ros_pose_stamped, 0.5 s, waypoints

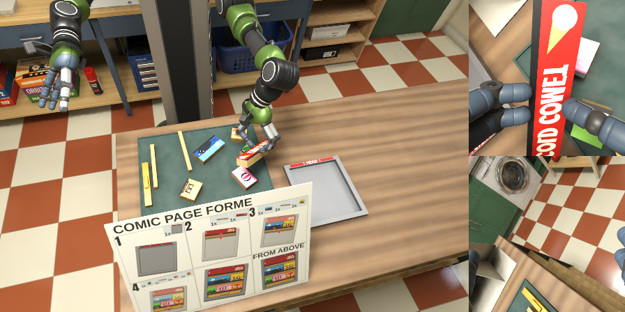R 472 -212 257, 81 -18 -56, -50 -69 -51, 126, tips 0 -75 146, 12 74 147, -12 74 147. L 469 305 96, 51 10 -86, -47 -80 -37, 25, tips 0 21 129, 12 -21 131, -12 -21 131. Base. Camera 966 219 794, -56 2 -83, -2 100 4
right_pose: {position: {x: 0.4716, y: -0.2123, z: 0.2566}, orientation: {x: -0.799, y: 0.376, z: -0.458, w: 0.105}}
right_gripper: {position: 0.1261}
right_thumb: {thumb_x: 0.0000, thumb_y: -0.0749, thumb_z: 0.1456}
right_index: {index_x: 0.0115, index_y: 0.0736, index_z: 0.1467}
right_middle: {middle_x: -0.0115, middle_y: 0.0736, middle_z: 0.1467}
left_pose: {position: {x: 0.4687, y: 0.3049, z: 0.0960}, orientation: {x: -0.919, y: 0.289, z: -0.236, w: 0.126}}
left_gripper: {position: 0.0249}
left_thumb: {thumb_x: 0.0000, thumb_y: 0.0212, thumb_z: 0.1289}
left_index: {index_x: 0.0115, index_y: -0.0209, index_z: 0.1308}
left_middle: {middle_x: -0.0115, middle_y: -0.0208, middle_z: 0.1309}
base: {forward: 0.0000, left: 0.0000, turn_left: 0.000}

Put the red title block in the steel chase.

right_pose: {position: {x: 0.4712, y: -0.2121, z: 0.2567}, orientation: {x: -0.799, y: 0.376, z: -0.458, w: 0.105}}
left_pose: {position: {x: 0.4797, y: 0.4627, z: 0.0780}, orientation: {x: -0.822, y: 0.544, z: -0.076, w: 0.153}}
left_gripper: {position: 0.0103}
left_thumb: {thumb_x: 0.0000, thumb_y: 0.0112, thumb_z: 0.1232}
left_index: {index_x: 0.0115, index_y: -0.0129, index_z: 0.1268}
left_middle: {middle_x: -0.0115, middle_y: -0.0133, middle_z: 0.1275}
base: {forward: -0.0002, left: -0.0002, turn_left: 0.000}
